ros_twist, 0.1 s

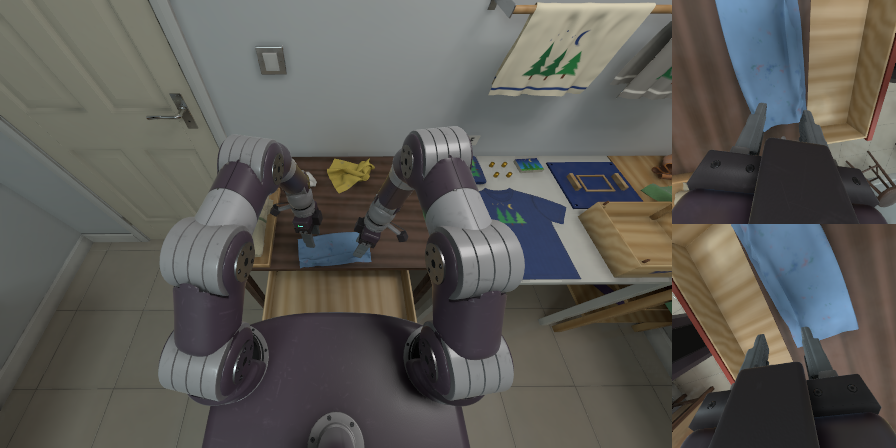R 408 -75 875, -10 27 -96, 96 -22 -17, 46. L 442 77 876, -19 -14 -97, -96 22 15, 46. Base. Head 0 57. Camera 13 0 1631, 54 0 -84, 0 -100 0

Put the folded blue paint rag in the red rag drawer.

right_twist: {linear: {x: -0.003, y: 0.038, z: -0.001}, angular: {x: 0.03, y: -0.24, z: -0.56}}
right_gripper: {position: 0.046}
left_twist: {linear: {x: 0.068, y: -0.036, z: -0.003}, angular: {x: 0.05, y: -0.20, z: -0.58}}
left_gripper: {position: 0.046}
cmd_vel: {linear: {x: 0.000, y: 0.000}, angular: {z: 0.00}}
head: {pan: 0.00, tilt: 0.00}
